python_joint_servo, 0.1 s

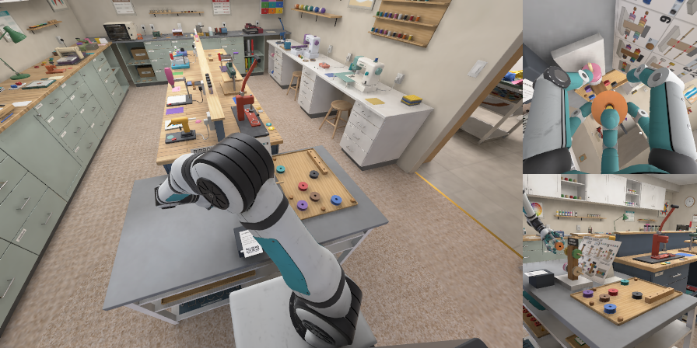R joints -41 32 105 -53 70 139, 548 180 213, 37 -68 -63, 24 -59 77, 56, tips 0 -53 147, 50 -17 147, 19 28 148, 13 -17 94, -34 -11 148. Torso joints 675. Base. Camera 20 166 843, 67 -20 -71, -28 -96 0
arm.servo_j([-0.724, 0.560, 1.825, -0.933, 1.222, 2.426])
arm.gripper.move(0.056)
arm.move_thumb(0.000, -0.053, 0.147)
arm.move_index(0.050, -0.017, 0.147)
arm.move_middle(0.019, 0.028, 0.148)
arm.move_ring(0.013, -0.017, 0.094)
arm.move_little(-0.034, -0.011, 0.148)
torso.move(0.675)
base.move(0.000, 0.000, 0.000)

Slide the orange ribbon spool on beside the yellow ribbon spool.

arm.servo_j([-0.693, 0.597, 1.829, -0.972, 1.184, 2.453])
arm.gripper.move(0.041)
arm.move_index(0.051, -0.017, 0.147)
arm.move_middle(0.014, 0.023, 0.146)
arm.move_ring(0.013, -0.017, 0.093)
arm.move_little(-0.027, -0.007, 0.146)
